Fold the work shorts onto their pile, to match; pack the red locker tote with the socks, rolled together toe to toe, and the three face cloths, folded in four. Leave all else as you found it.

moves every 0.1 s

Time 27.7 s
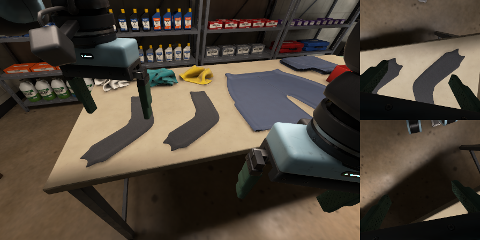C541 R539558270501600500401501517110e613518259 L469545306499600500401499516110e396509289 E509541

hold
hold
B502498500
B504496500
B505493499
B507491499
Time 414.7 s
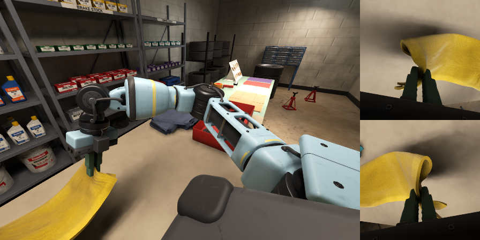C532 R444584323481595476558531575007e528543352 L412584282519595525558469575010e390550194 E447531

E638562
E637562
E623555
E595543
E559527
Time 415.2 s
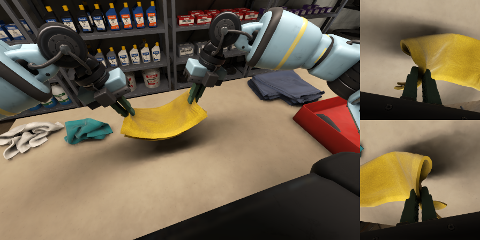C549 R516577339470595493593531522007e600536308 L466577327530595508592469522010e394544273 E486549

hold
hold
hold
hold
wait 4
B500498500
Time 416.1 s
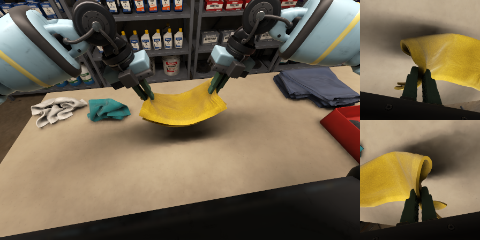C552 R527576338469595496594531513007e607535299 L476576331531595505594469513010e399543284 E491552

B499496500
B499495500
B499494500
B499492500
B499490500
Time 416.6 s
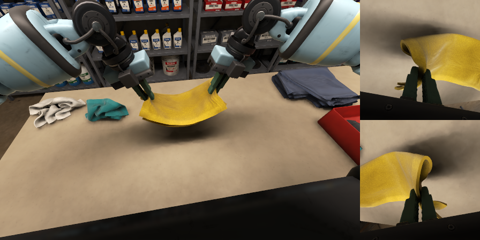C552 R527576338470595496594531513007e608535299 L476576331531595505594469513010e399543284 E491552

B498489500
B498488500
L500500499 B498486500
B498485500
B497483499
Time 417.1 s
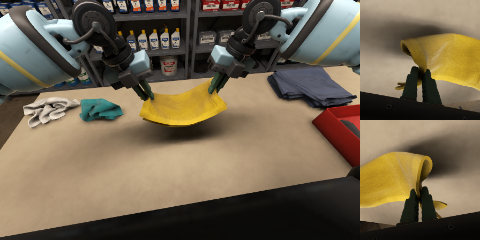C552 R527576338470595496594531513007e608535299 L476576331531595505594469513010e400543284 E491552

B497482499
B497480500
B497479500
B496478500
B496477500
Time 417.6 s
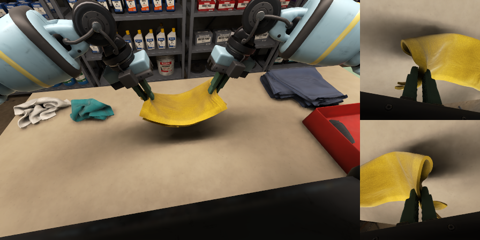C552 R527576338469595496594531513007e607535298 L476577330531595504594469513010e398543284 E491552

B496476500
B496474499
B496473499
B496472500
B496471500
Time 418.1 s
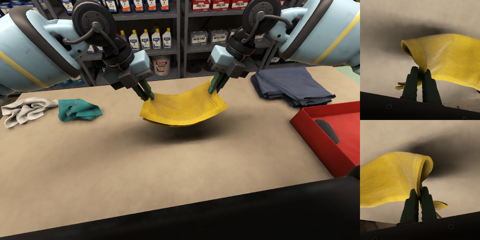C552 R527576338469595496594531513007e607535299 L476577331531595504594469513010e398543284 E491552

B495470500
B495469499
B495468499
B495466500
B495465500
